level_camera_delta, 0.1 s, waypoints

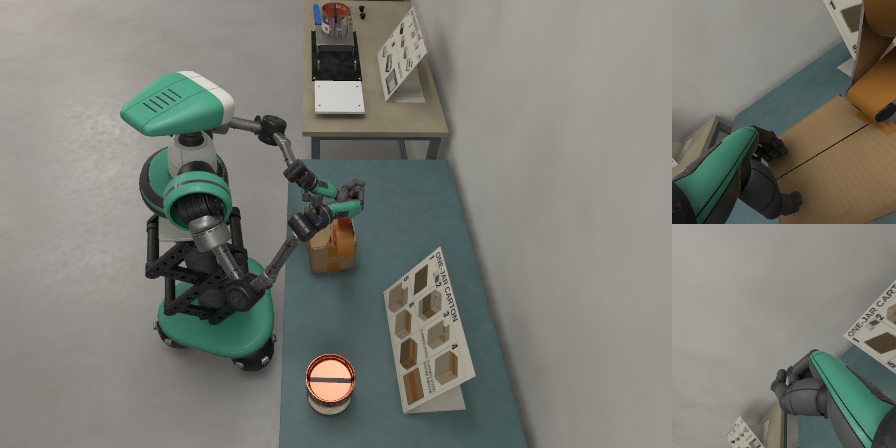R 96 972 969, 24 -8 97, 96 16 -23, 0, tips 34 65 102, 20 42 63, 5 41 64, -10 36 60, -23 34 59. L 16 1277 1128, 1 100 -1, -98 1 -21, 56, tips 14 -12 124, 21 -83 125, 4 -83 125, -12 -85 121, -27 -87 109. Base. Camera 2209, 3 77 64, 100 -4 0

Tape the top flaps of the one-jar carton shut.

R495505515498500500500t500501499i501499500m500500500r500507492l501508486 L500503499500500500501t501500501i500500500m500500501r500500500l500500500 B500500501
